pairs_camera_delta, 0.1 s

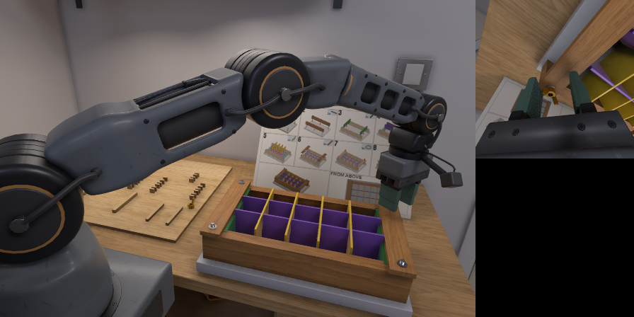R 332 86 672, -1 92 39, -87 18 -46, 42. Base. Camera 463, 1 -92 -39

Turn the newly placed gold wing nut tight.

position x=-18 y=+7 z=-17 rotation rx=+0.0 ry=-2.8 rz=-1.2 grip=-1 | base forward=+0 left=+0 turn_left=+0.0
